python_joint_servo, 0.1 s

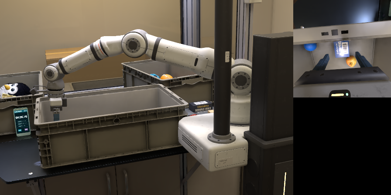R joints -59 67 47 3 63 -31, 441 649 119, 0 8 -100, 100 -2 0, 86. Torso joints 561. Base. Camera -1005 674 626, 92 -27 -28, -30 -95 -5
arm.servo_j([-1.028, 1.164, 0.818, 0.045, 1.092, -0.541])
arm.gripper.move(0.086)
torso.move(0.561)
base.move(0.000, 0.000, 0.000)

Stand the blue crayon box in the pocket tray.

arm.servo_j([-1.027, 1.158, 0.845, 0.053, 1.057, -0.547])
